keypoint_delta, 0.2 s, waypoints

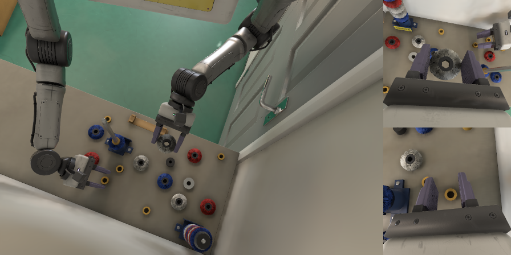R -188 786 101, 82 54 -20, -24 0 -97, 38. L 12 611 181, -30 54 -78, -93 0 36, 55. Base. Camera 841, 13 93 35, 99 -13 0

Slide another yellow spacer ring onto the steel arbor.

R500500501499500500499499500 L460470510499501505488501503 B500500500
